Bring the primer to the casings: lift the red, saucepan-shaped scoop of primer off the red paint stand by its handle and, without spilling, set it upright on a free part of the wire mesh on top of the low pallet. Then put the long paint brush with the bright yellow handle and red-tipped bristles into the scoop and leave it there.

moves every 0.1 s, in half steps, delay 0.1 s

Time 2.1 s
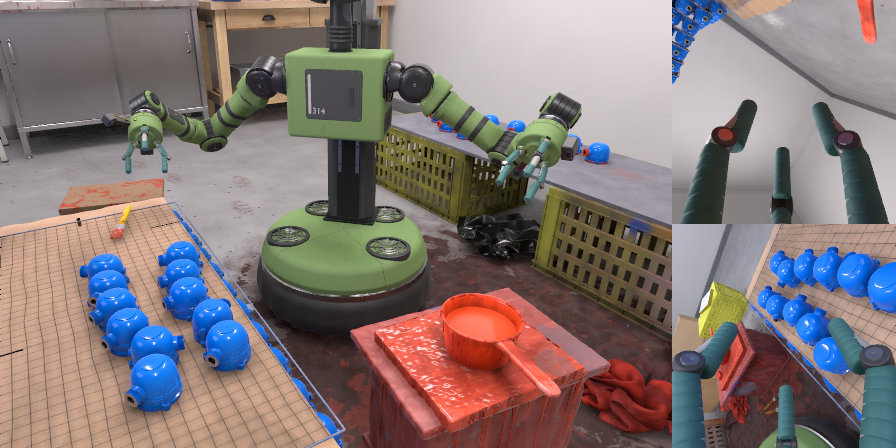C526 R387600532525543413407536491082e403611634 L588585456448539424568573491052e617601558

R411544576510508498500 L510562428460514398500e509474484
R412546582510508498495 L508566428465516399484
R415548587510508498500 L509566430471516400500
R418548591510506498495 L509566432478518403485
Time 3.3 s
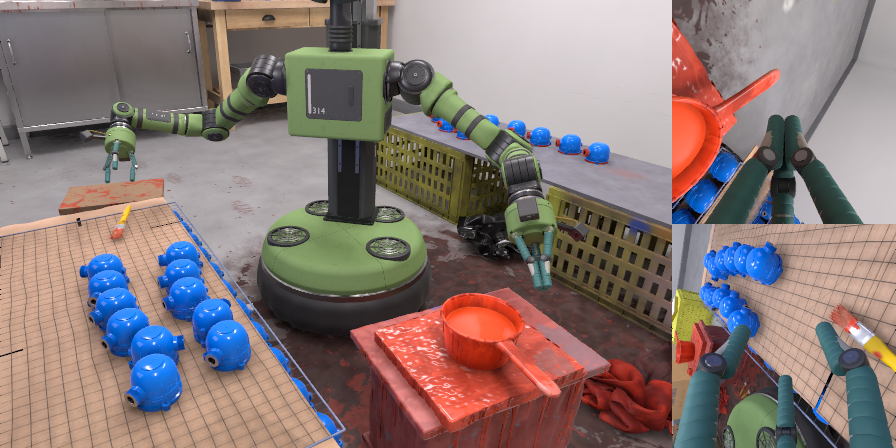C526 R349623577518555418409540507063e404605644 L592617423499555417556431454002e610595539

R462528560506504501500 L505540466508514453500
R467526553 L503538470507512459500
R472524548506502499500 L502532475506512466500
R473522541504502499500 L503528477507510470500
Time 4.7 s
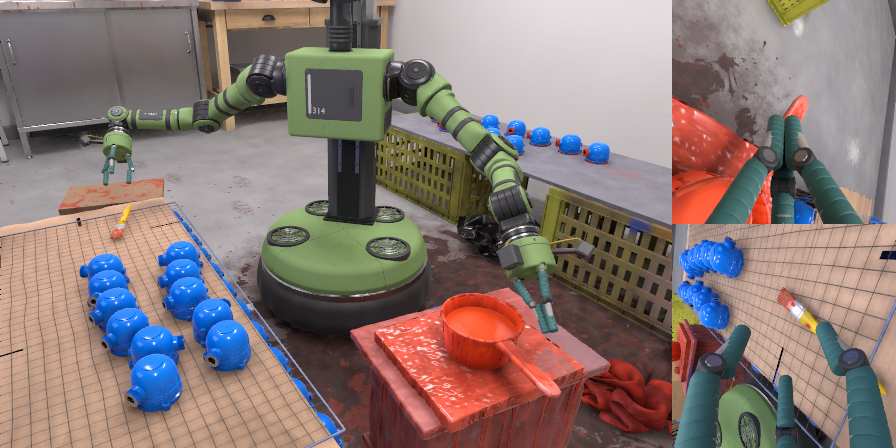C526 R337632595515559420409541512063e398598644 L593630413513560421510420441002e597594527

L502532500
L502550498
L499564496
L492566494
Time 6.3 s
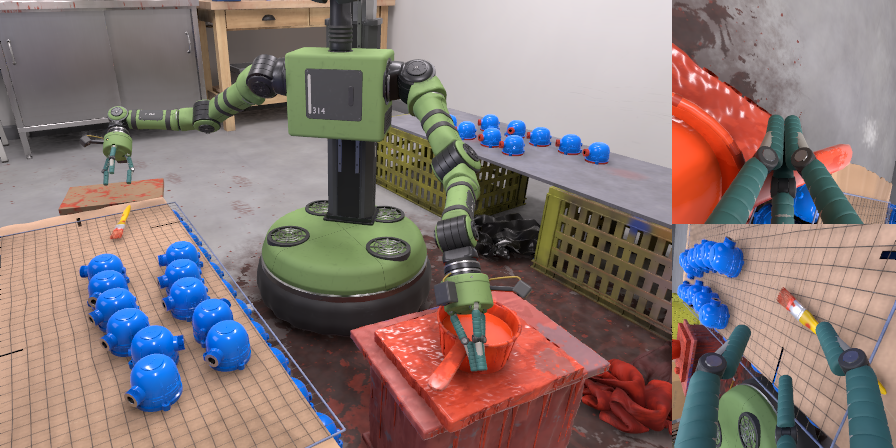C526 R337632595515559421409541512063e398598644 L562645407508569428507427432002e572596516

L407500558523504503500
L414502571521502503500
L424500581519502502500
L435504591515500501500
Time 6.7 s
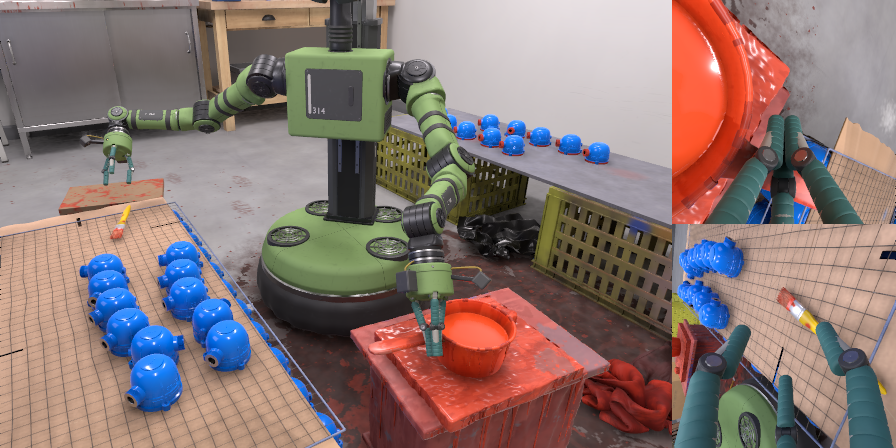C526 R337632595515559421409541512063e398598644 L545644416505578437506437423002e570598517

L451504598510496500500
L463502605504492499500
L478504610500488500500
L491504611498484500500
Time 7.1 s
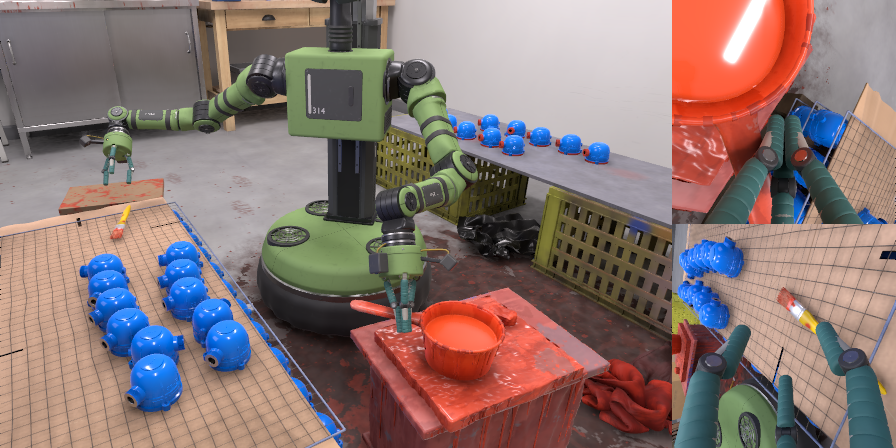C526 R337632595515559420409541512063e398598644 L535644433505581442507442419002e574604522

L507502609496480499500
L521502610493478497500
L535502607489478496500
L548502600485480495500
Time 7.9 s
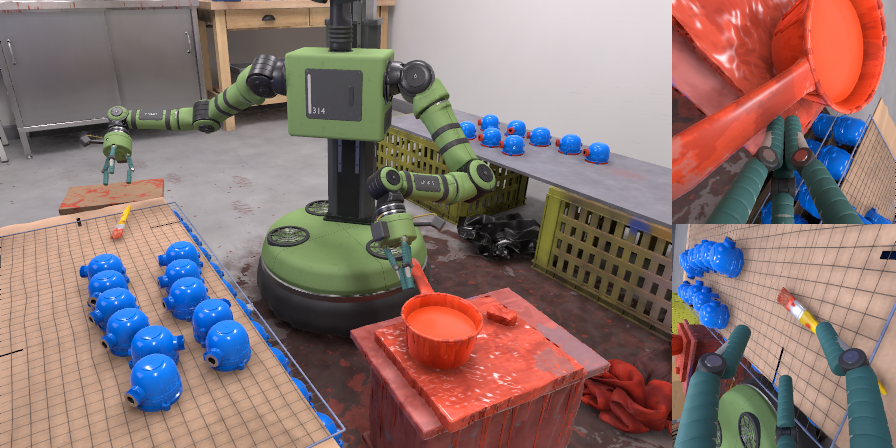C526 R337632595515559420409541512063e398598644 L544644469521573435522432431002e591615541

L534456523477490491500
L528438506477492489540
L532432488475494489540
L543436480473494488540
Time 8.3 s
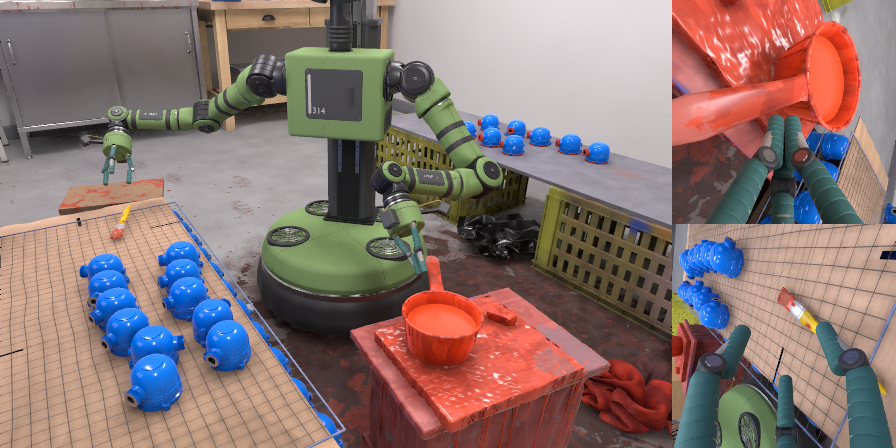C526 R337632595515559420409541512063e398598644 L551638475529562427523422442002e597614545

L546448477475496489540
L537464483482496492525
L524480488488498494500
hold
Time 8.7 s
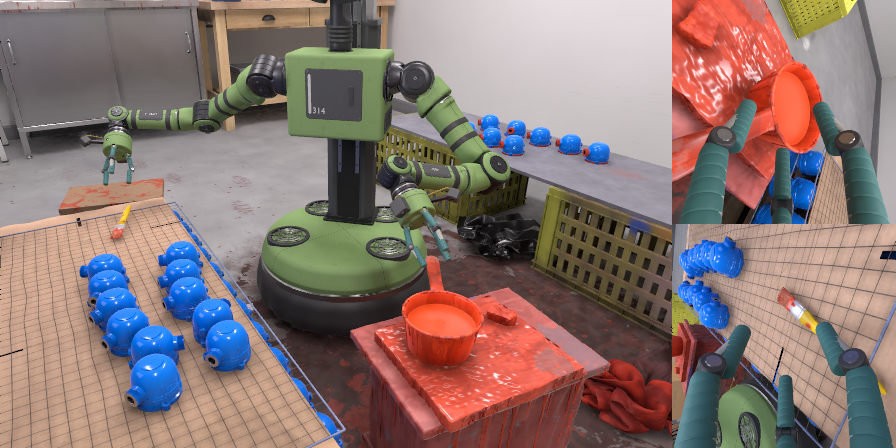C526 R337632595515559420409541512063e398598644 L558628471535549420520413455060e601611545

hold
L500500500
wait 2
L500500498500502500500
L499502496500506500500e512490499
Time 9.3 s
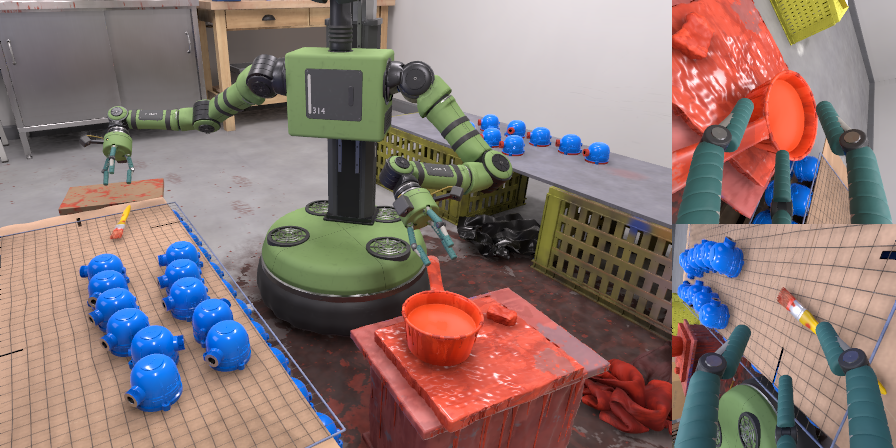C526 R337632595515559420409541512063e398598644 L559627471536547419519412457061e602610546

L498506490500516500500
L496512484500526500500
R500500500 L494516481500534500500
L494516481500538500500
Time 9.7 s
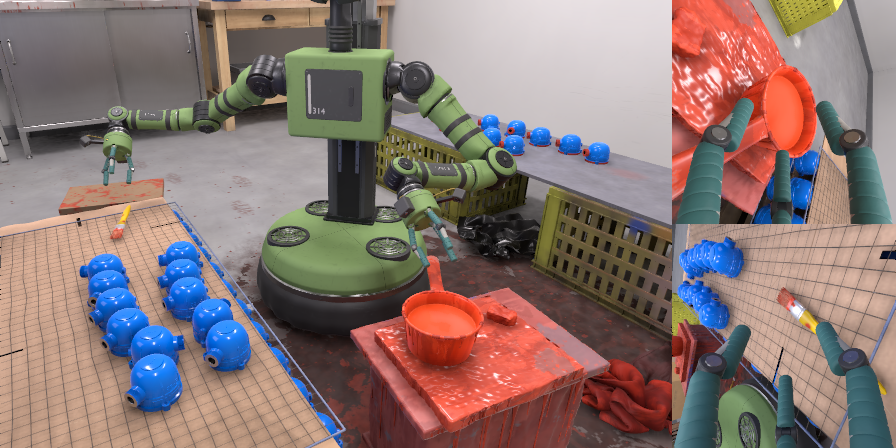C526 R337632595515559420409541512063e398598644 L559628469529547417515412456061e605608546

L492518481500540500500
L491516479500540500500
L494520481502538502500
L494522483500534502500
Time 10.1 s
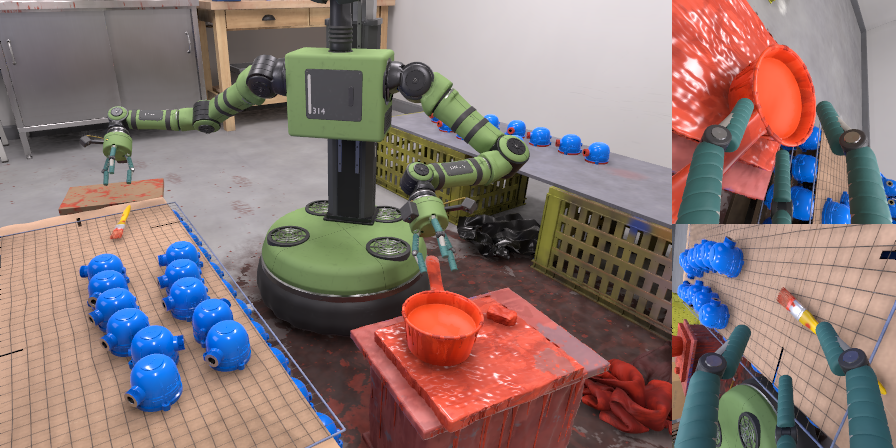C526 R337632595515559420409541512063e398598644 L557631466509547412505411454061e613601550

L497530486500526500500
L497538488500516500500
L498540490
L498542492
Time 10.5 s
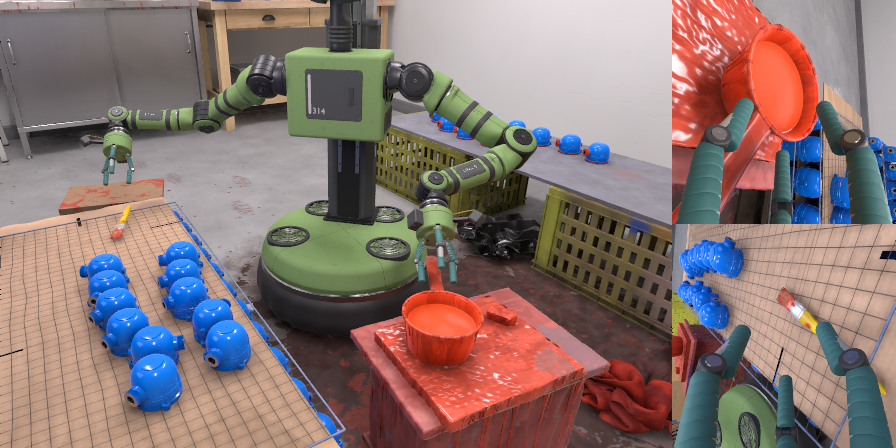C526 R337632595515559420409541512063e398598644 L557636463495547412497412453061e617596551

L499536494
L499528496
L500516498
hold
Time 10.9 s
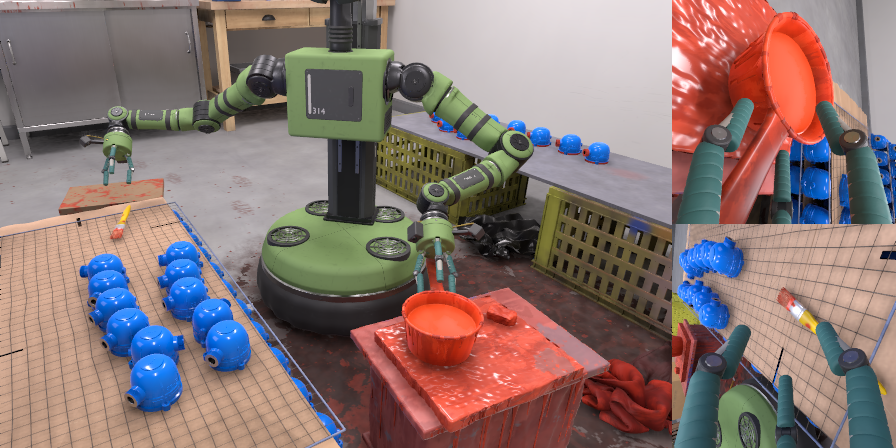C526 R337632595515559421409541512063e398598644 L556643461494547412497412453061e615600552

hold
L500502500500500500490
L502502500500498500500
L502502500500498500460
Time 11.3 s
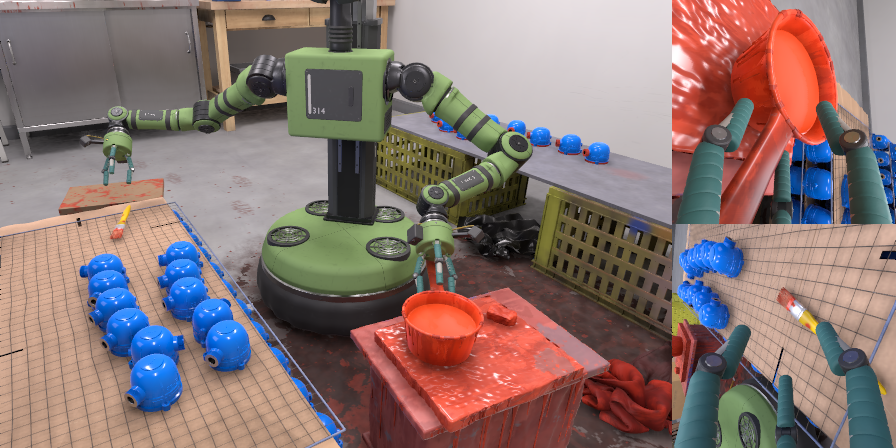C526 R337632595515559420409541512063e398598644 L556644461494547412497412453060e615600552

L502502500500498500460
L500502500498498500460
hold
hold
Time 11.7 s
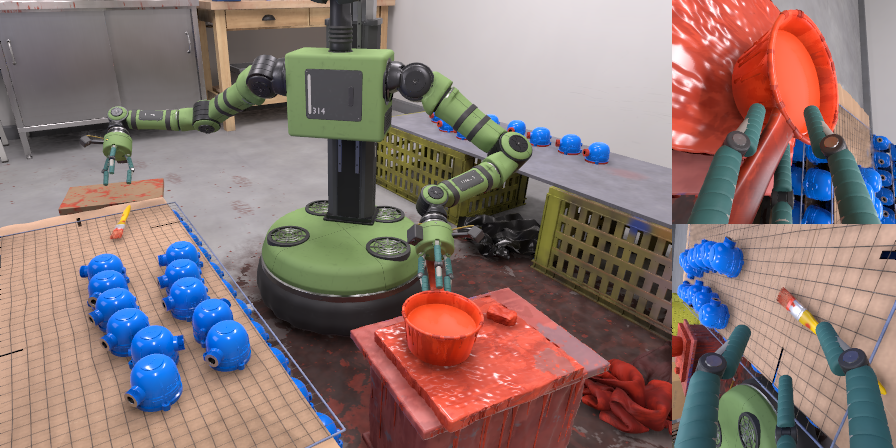C526 R337632595515559420409541512063e398598644 L557644461494547412497412453039e615600552

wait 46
L502500498
L502496498
L502488500
L502480500498500500500
L500472500
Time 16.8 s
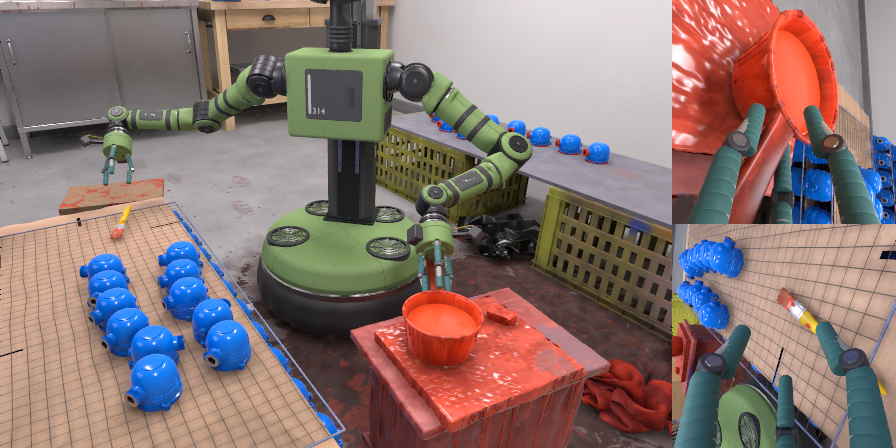C526 R337632595515559421409541512063e398598644 L557644462495548412497412452039e615600552

L498466498
L497466497
L499470496
L502480498
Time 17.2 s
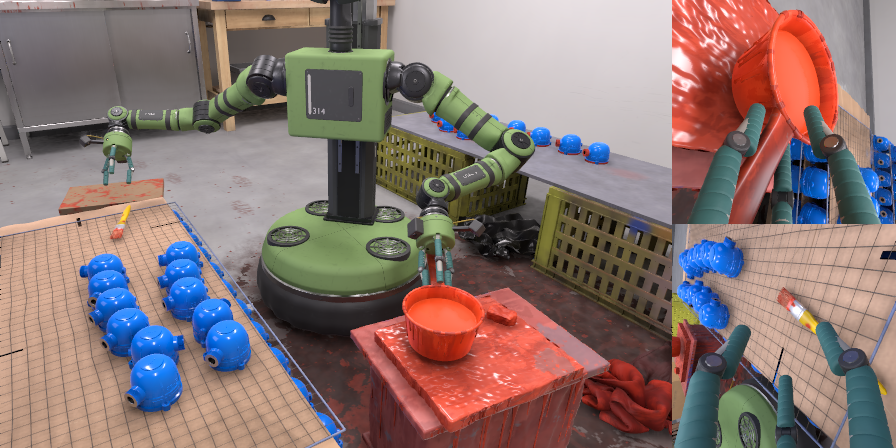C526 R337632595515559421409541512063e398598644 L557640462495550413497413451039e616598551

L500486498
hold
hold
hold
hold
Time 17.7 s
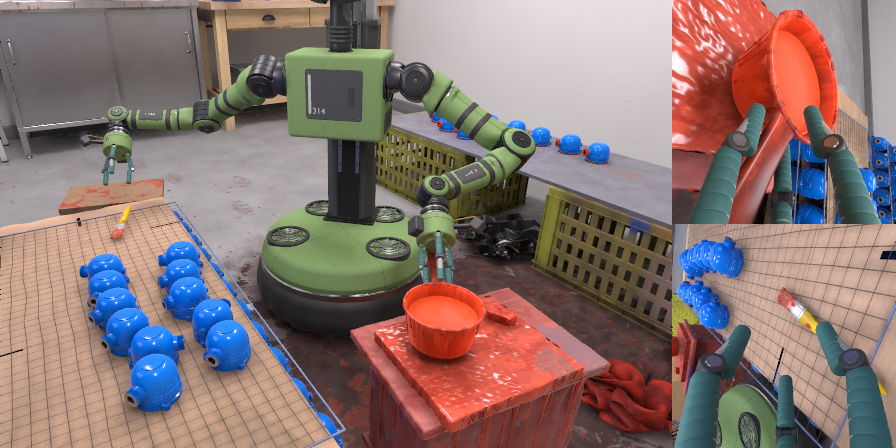C526 R337632595515559421409541512063e398598644 L557639461495549413497413451039e616597551

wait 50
L496490501
L490488502494502499500
L478482503494506499500
L466476504494508499500
L449470503492512502500
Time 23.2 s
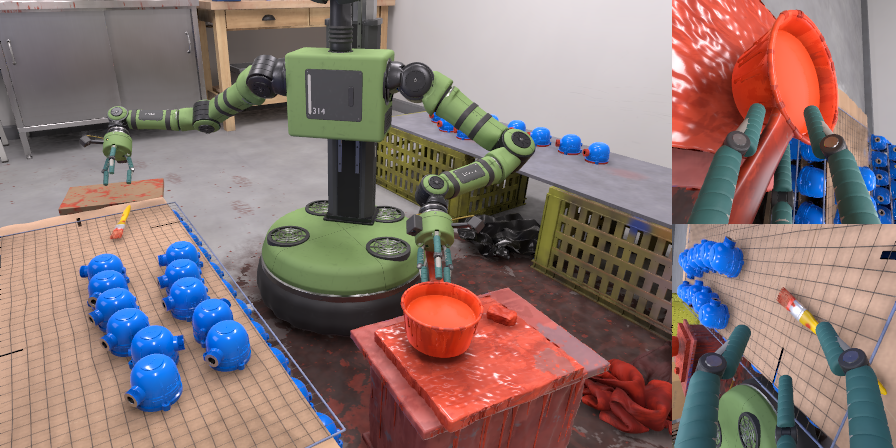C526 R337632595515559421409541512063e398598644 L555638461494549413496413451039e615598550

L435464505492514502500
L422462510492518502500
L411458514492520502500
L400456519492524502500
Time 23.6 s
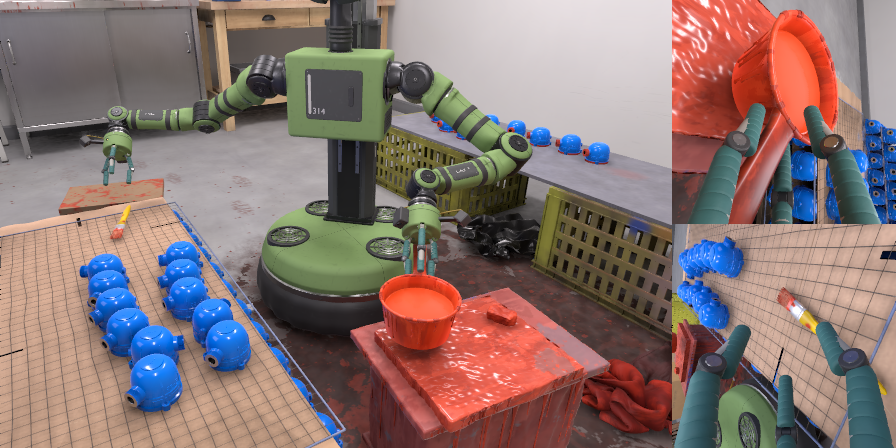C526 R337632595515559421409541512063e398598644 L545634462487549414493413452039e613600547

L394458522492526502500
L387458528492526502500e458522469
L384460533492528502500e454522468
L379462538493528504500e447524467
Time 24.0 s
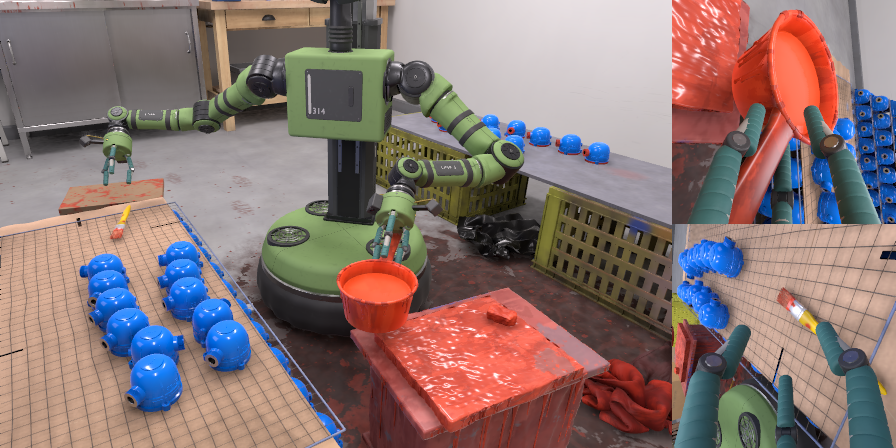C526 R337632595515559421409541512063e398598644 L527627466475548416486412454039e606603542

L378466542493530504500
L379468544493530504500
L380468548493530504500
L381472552495530503500
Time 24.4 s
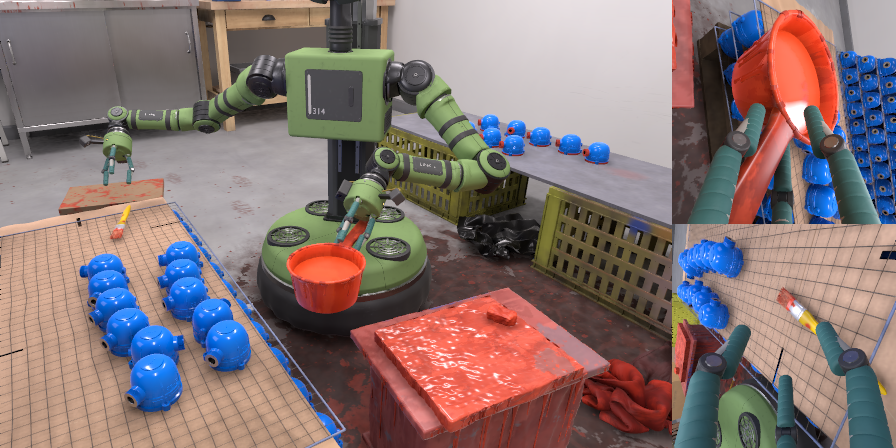C526 R337632595515559421409541512063e398598644 L506622473460548421478412458039e596607536

L381474554495530503500
L382478556495530503500
L382482560495530505500
L383484562495530505500
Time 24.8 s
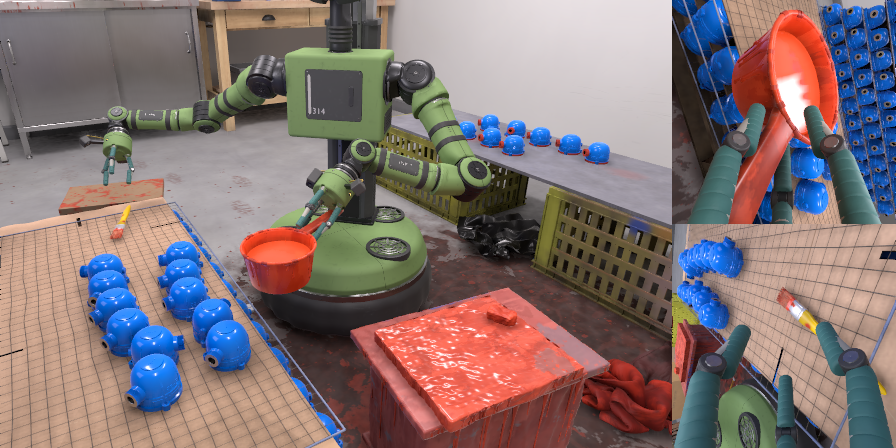C526 R337632595515559421409541512063e398598644 L486619482447548430471412462039e583610530

L386484565495530505500
L386486567495530505500
L389488571495530505500
L391492572497530505500
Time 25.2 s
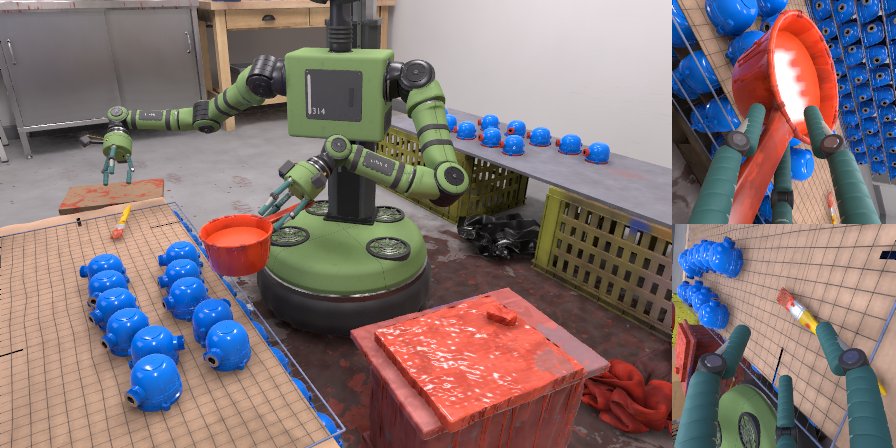C526 R337632595515559421409541512063e398598644 L465617493435547440465412468039e569612527

L392492576497530505500
L395494580497530505500
L396494583497530505500
L400494585497530505500
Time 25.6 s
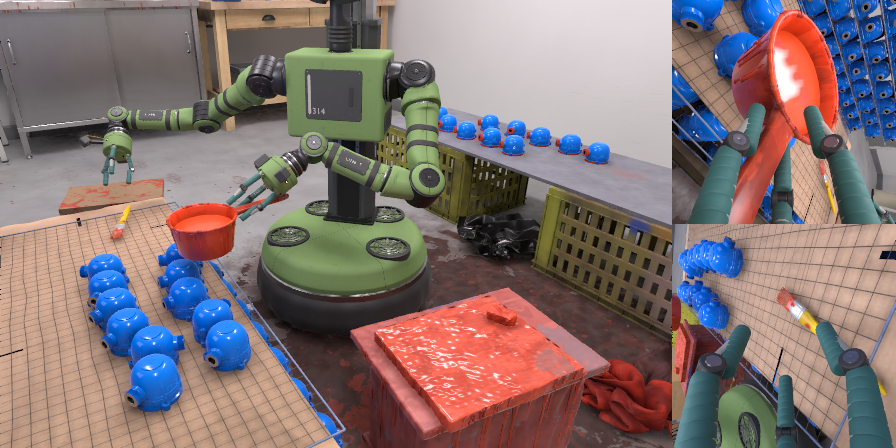C526 R337632595515559421409541512063e398598644 L446617505426548453460412475039e555612526

L403496586497530507500
L409496585497528507500
L413498586497528507500
L421500584497526507500
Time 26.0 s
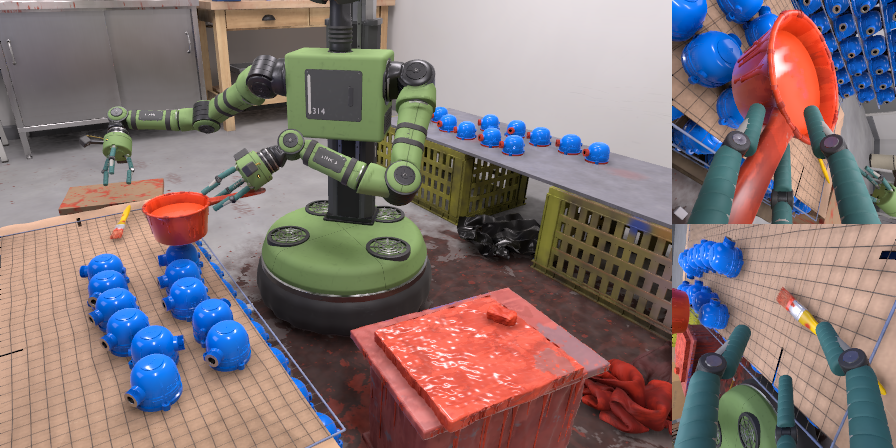C526 R337632595515559421409541512063e398598644 L429617520418548467456412482039e541611527

L426504581497524507500
L434510577499522506500
L439514572499520506500
L445520564499518506500
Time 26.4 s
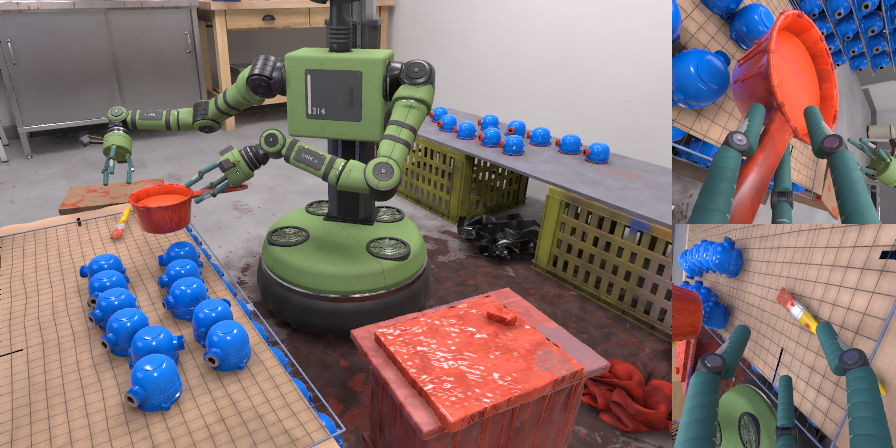C526 R337633595515559421409541512063e398598644 L417619532415547478454412489039e530609530

L453528556499516506500
L465536543501512506500
L475544533501510506500
L484552520
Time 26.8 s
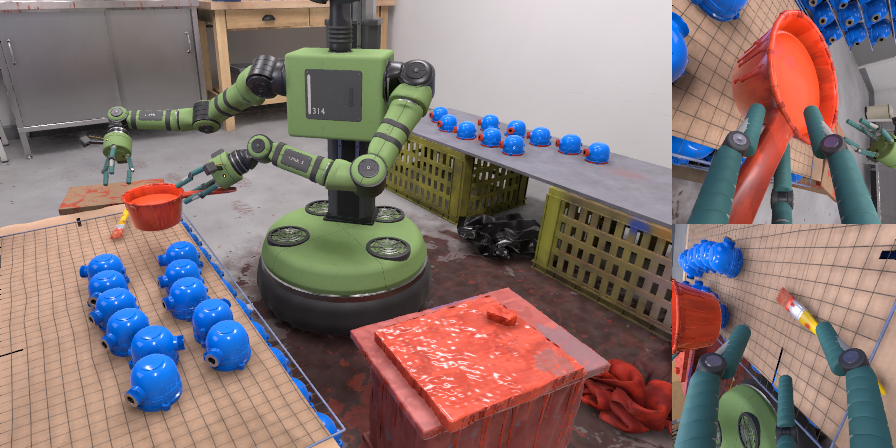C526 R337633595515559421409541512063e398598644 L406624544413547488453412494039e523609534

L491558514
L495558507
L497554505
L498544502
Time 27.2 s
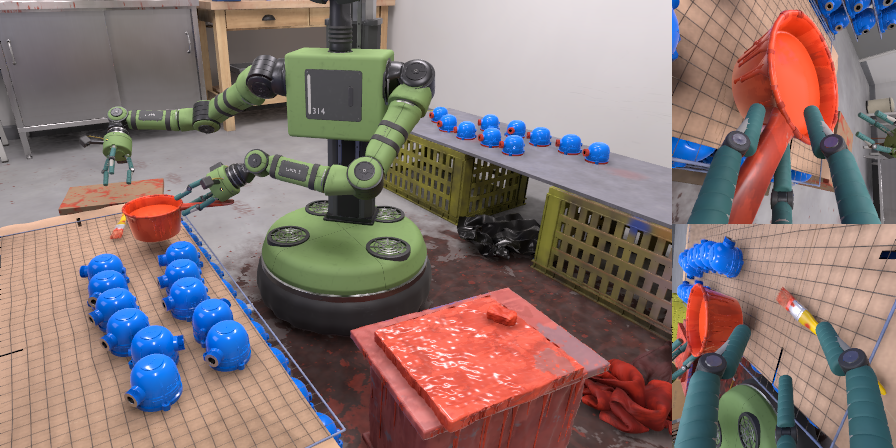C526 R337633595515559421410541512063e398598644 L404635546412547491453412495039e522612538

L500536502499500504500
L501526504
L500516502
L500510500501500504500
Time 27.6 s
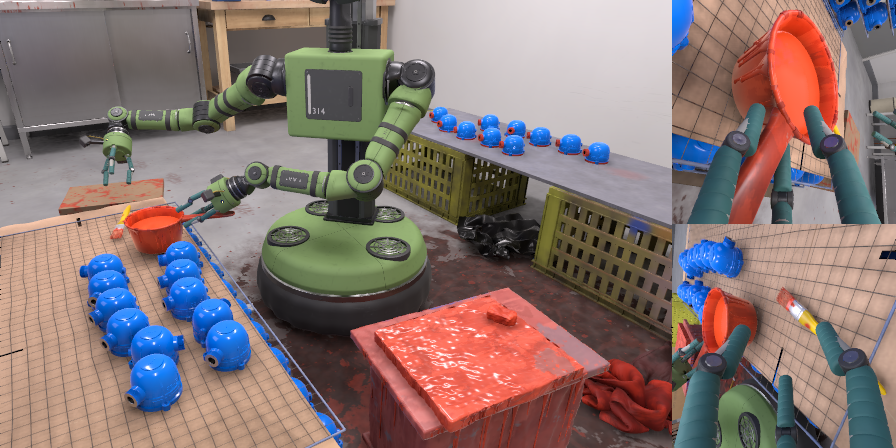C526 R337633595516559421410541512063e398598644 L403643547413548491453412495039e522614540

L502506500500500502500
hold
L502502500
hold
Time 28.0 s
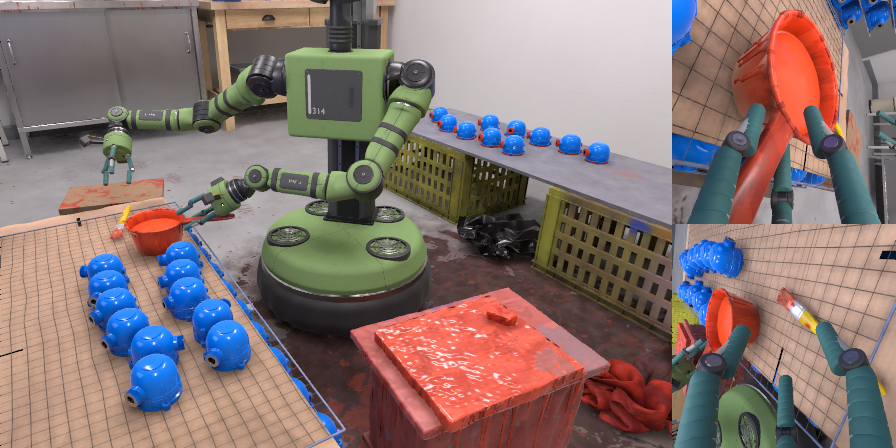C526 R337632595515559421409541512063e398598644 L403644547412547491453412495039e522615541

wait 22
L500502500
hold
hold
hold
hold
hold
hold
hold
hold
hold
hold
hold
hold
hold
hold
hold
hold
hold
hold
hold
hold
hold
R500500500500500500480 L500502500500500500522
hold
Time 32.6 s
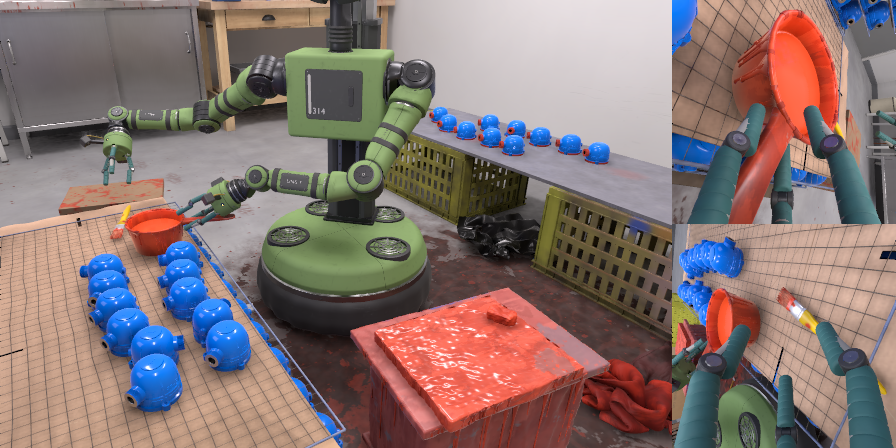C526 R337632595515559420409541512063e398598644 L403644547412547491453412495039e523615541

hold
hold
hold
R500504500 L500496500
R500508500 L502488502
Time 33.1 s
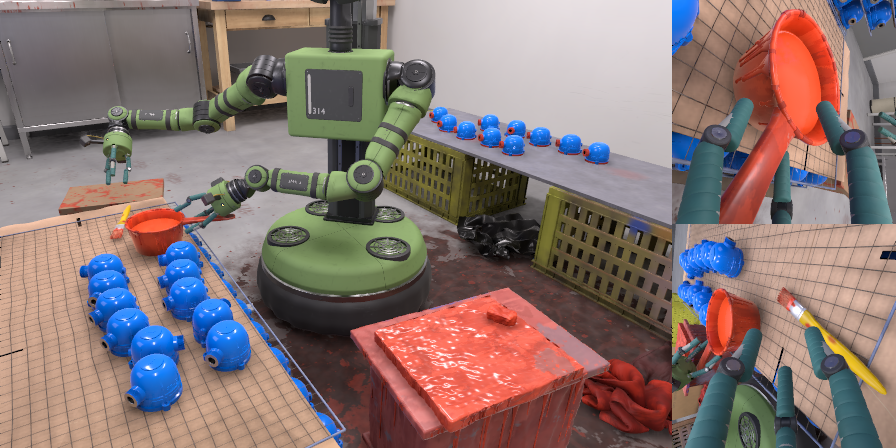C526 R337632595515559420409541512043e398598644 L404644547413548491452412495061e522615541

R502518500 L506474501
R502528500502500502500 L511454502
R504536499 L518442500
R504542499 L526434496
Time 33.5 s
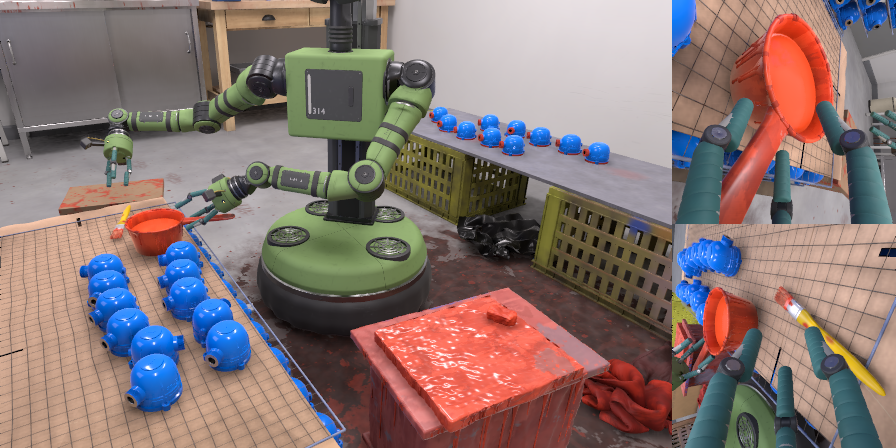C526 R338635595515559421409540512043e399599644 L405641547412547491453412495061e523614539

R504544499502498500500 L543432490500496498500
R506546499 L560430482501494496500
R504544499 L574432475500492492500
R504544499502500502500 L583434469500490492500
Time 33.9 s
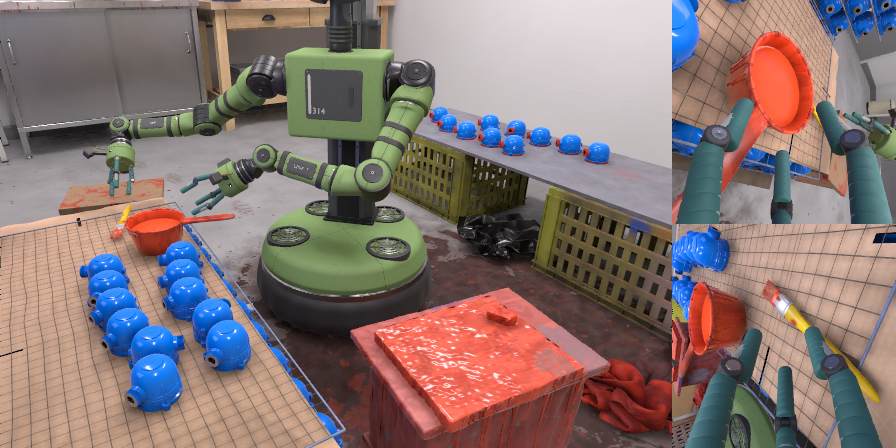C526 R338642595516560422409540512043e399600642 L411629545413548489452412494061e528612534

R504544501 L585438468502490491500
R504542501502498502500 L583440469502490491500
R504536501 L570450474503492493500
R502526500 L551464482501494496500
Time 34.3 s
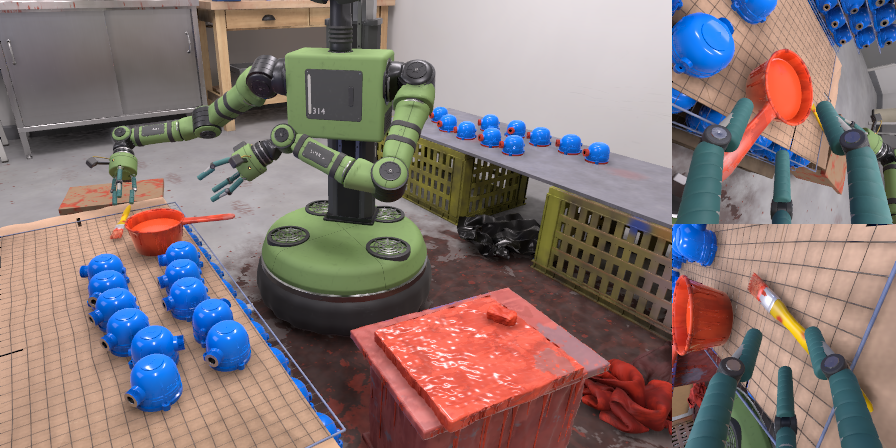C526 R339650595516561422409540512043e399602640 L426618540416552485448415490061e537608526

R502514500502500500500 L530480489
R500506500 L513490493500498498500
hold
hold
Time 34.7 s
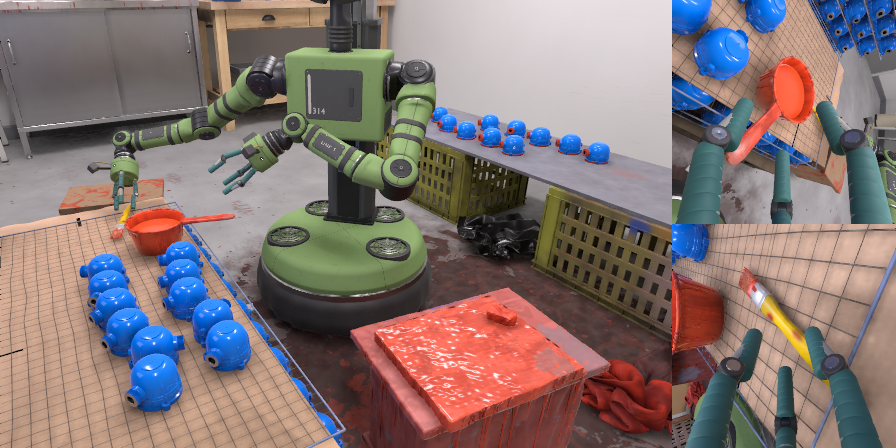C526 R340653595517561423409540512043e398602639 L433613537418554483447416489061e541606523

hold
R500508500500500500497
R500514500
R500524500500500500494
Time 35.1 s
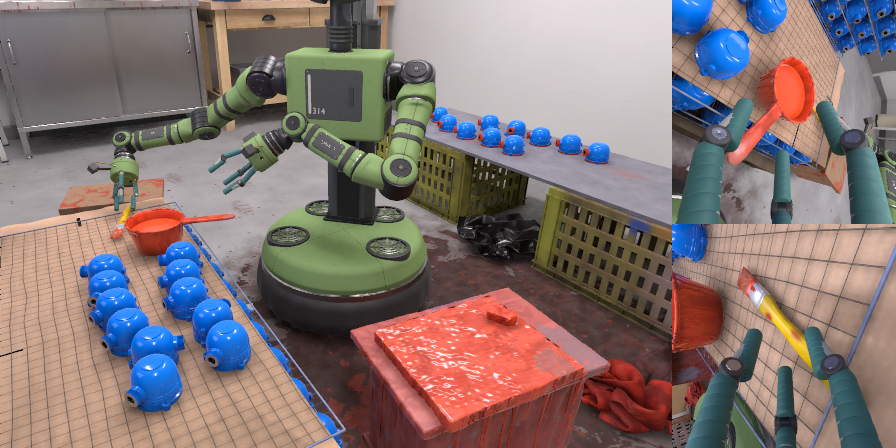C526 R339654595517561423409540512040e398602639 L433613537418554483447416489061e541606523

R500526498
R500524498
R500520500500500500497
hold
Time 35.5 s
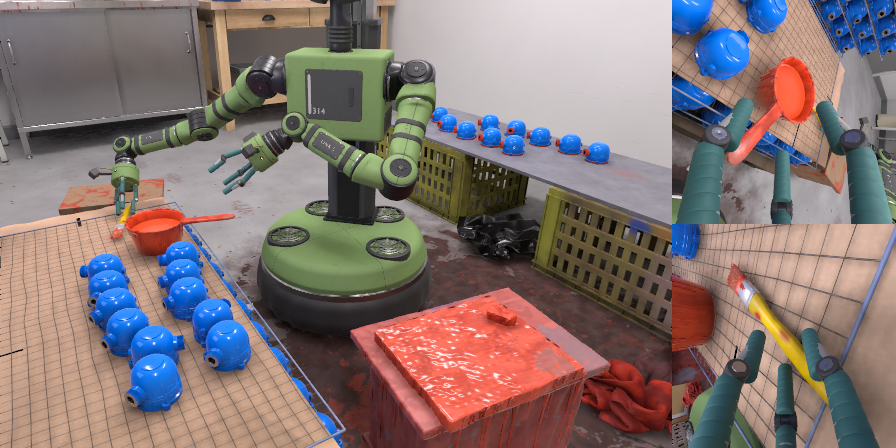C526 R339658595516561423409539512034e397603636 L433613537418554483447416489061e541606523

R500512502
hold
R500512500502500500490
R500512500502500500490
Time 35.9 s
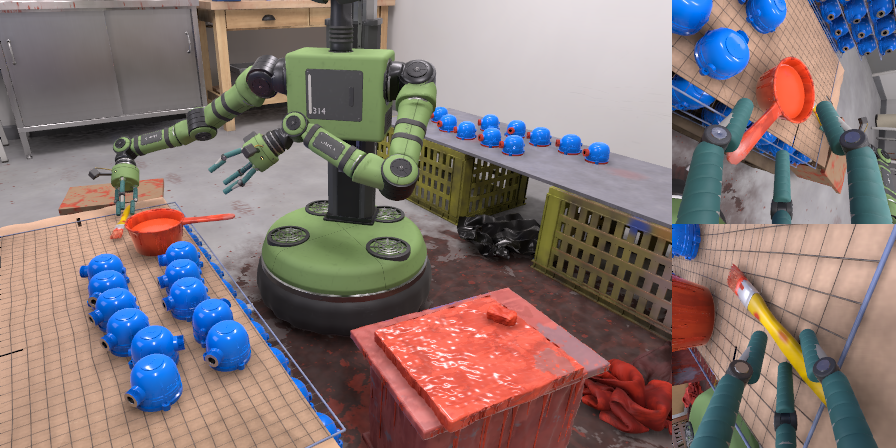C526 R339658595517561422409539512030e396602635 L433613537418554483447416489061e541606523

R502508500502500500475
hold
hold
hold
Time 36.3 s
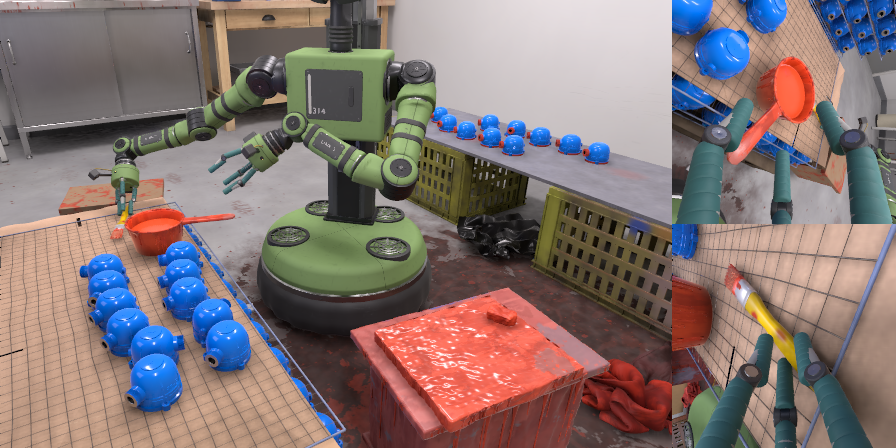C526 R339659595516561423409539512021e396602635 L433613537418554483447416489061e541606523

R502506500
R502500500
R502494500
R502480500
R500464500e512502518
R500452500
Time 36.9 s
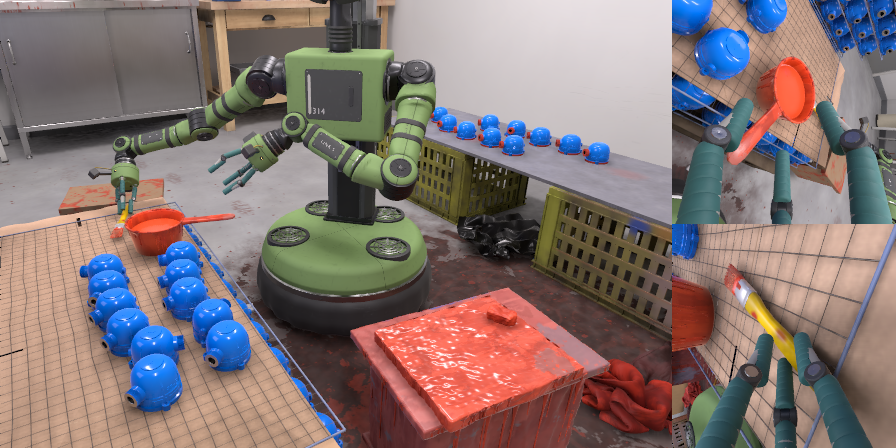C526 R339657595517562423409539512021e397602636 L433613537418554483447416489061e541606523

R500452500
R500458500
R502468500
R502482500
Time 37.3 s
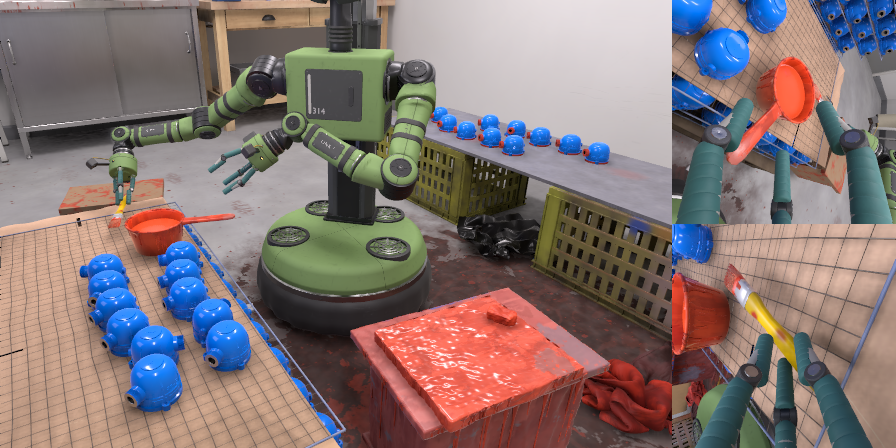C526 R339649595517562423409539512021e399602640 L433613537418554483447416489061e541606523

hold
R500498500
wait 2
R502488500502500502500
R503474497505500503500
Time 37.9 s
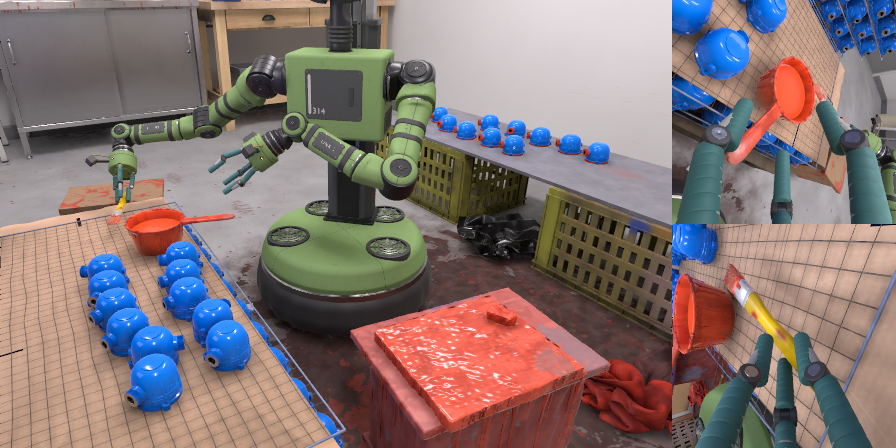C526 R339648595517562423409540512021e399602641 L433613537418554483447416489061e541606523

R511446493513498503500
R516422488519496504500
R527402482526492506500e504472536
R535396475530490507500e498466529
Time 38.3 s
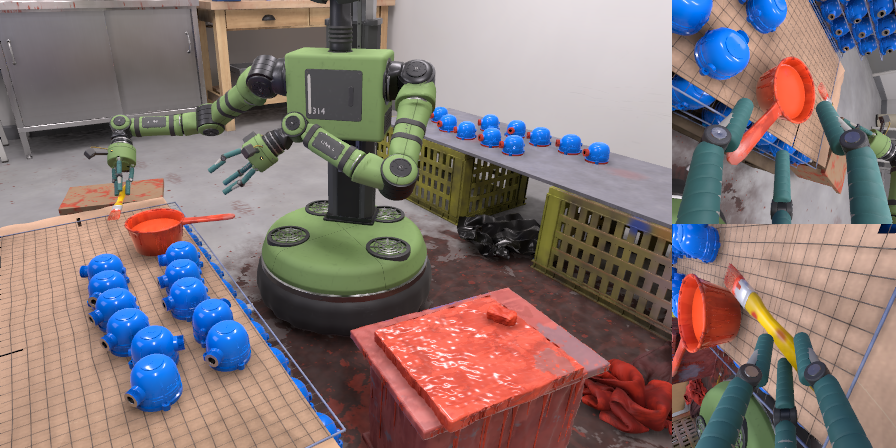C526 R341640594516567427408537514021e401600646 L433613537418554483447416489061e541606523

R546400469535488508500
R555410465537486510500
R566424456540484511500
R573436450540484511500
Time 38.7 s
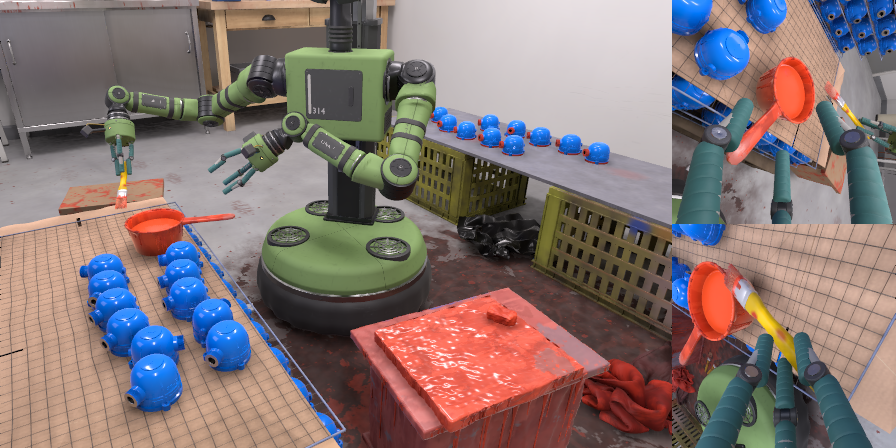C526 R348622589516581444405529515021e400594650 L433613537418554483447416489061e541606523

R577452443538484514500
R578468439536484512500
R572490440529484512500
R561510445523488509500
